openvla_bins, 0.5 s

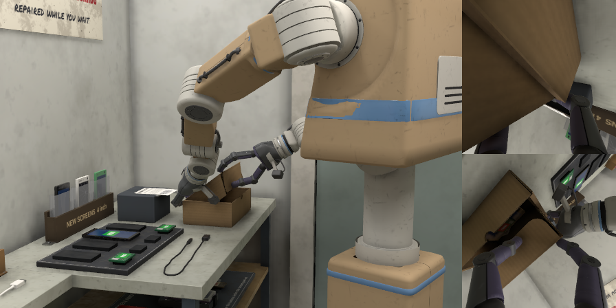R -4 59 1507, -86 48 20, -47 -57 -67, 58, tips 0 -37 146, 0 38 147. L -127 123 1552, -27 47 84, -65 56 -52, 14, tips 0 16 146, 0 -15 147. Base. Camera 398, 0 -99 -14

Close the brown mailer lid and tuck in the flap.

131 143 124 166 129 94 116 128 128 128 128 128 128 128 128 128 128 128 128 28 128 128 128 128 128 128 128 128 128
